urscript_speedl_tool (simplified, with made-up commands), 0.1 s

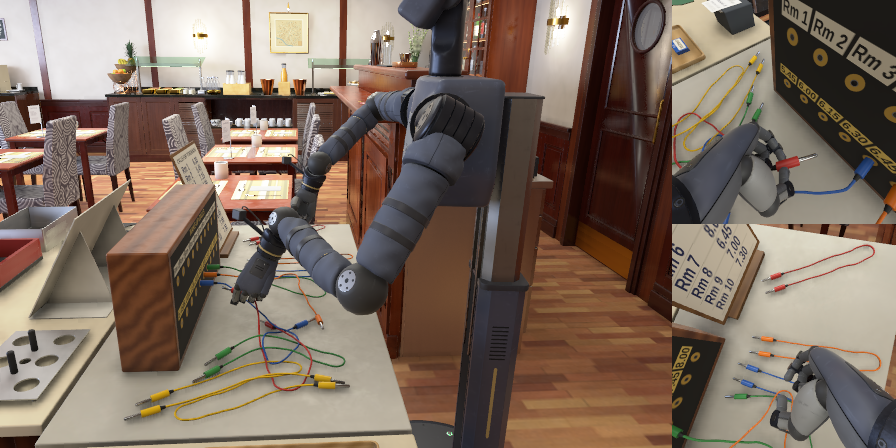R -149 494 1478, -43 65 -62, -5 67 74, 11, tips 17 28 106, 17 66 108, 7 43 74, -10 40 66, -21 39 59. L -225 544 1108, -34 78 52, 30 -44 85, 2, tips 16 -34 106, 19 -57 108, 6 -45 63, -10 -43 55, -22 -42 51. Camera 635, 0 31 95, 100 -1 0

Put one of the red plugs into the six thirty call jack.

right: speedl(in_tool([0.000, 0.000, 0.000, 0.00, 0.00, 0.00]), a=5)
right: rq_move(224)
right: set_thumb([0.000, 0.000, 0.000])
right: set_index([0.000, 0.000, 0.000])
right: set_middle([0.000, 0.000, 0.000])
right: set_ring([0.000, 0.000, 0.000])
right: set_little([0.000, 0.000, 0.000])
left: speedl(in_tool([0.014, 0.066, 0.028, -0.06, 0.31, -0.66]), a=5)
left: rq_move(255)
left: set_thumb([0.000, 0.000, 0.000])
left: set_index([0.000, 0.000, 0.000])
left: set_middle([0.000, 0.000, 0.000])
left: set_ring([0.000, 0.000, 0.000])
left: set_little([0.000, 0.000, 0.000])
